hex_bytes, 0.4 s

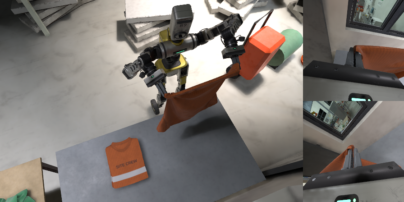R 35 907 504, 50 35 -80, -78 57 -24, 4. L 445 907 657, 20 34 -92, -98 0 -22, 3. Base. Camera 2430, -3 89 45, 100 4 0

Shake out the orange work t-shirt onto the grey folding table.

800800800800800800FFF800800800800800800FFF800800800
